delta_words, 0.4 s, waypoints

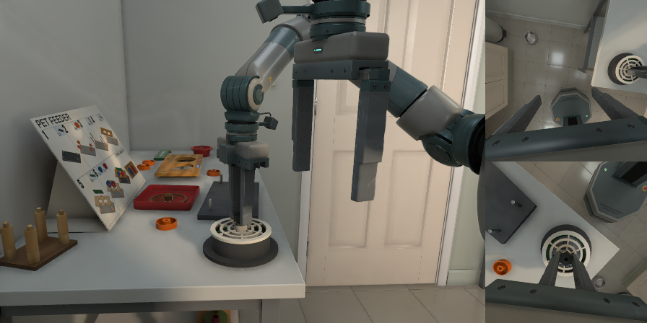R -1 288 728, 0 100 0, 54 0 -84, 30. L 110 118 445, 0 100 0, -34 0 94, 128. Camera 366, 0 22 97, 100 -1 0

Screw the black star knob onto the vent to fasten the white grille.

R down 2 away 1 cw 55 close 10 L right 0
